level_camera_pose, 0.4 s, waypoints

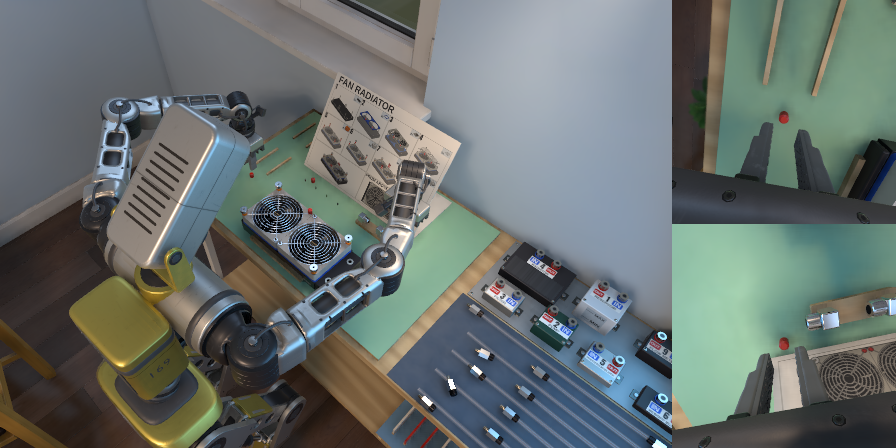R 180 1088 836, 0 100 0, -72 0 69, 24. L -251 1085 1076, 0 100 0, 72 0 -69, 24. Base. Camera 1938, 0 79 62, 100 0 0
R545772459500600500428500569024 L437771519500600500572500431024 B500500500

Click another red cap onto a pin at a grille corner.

R545782459 L437782519500600500572500430024
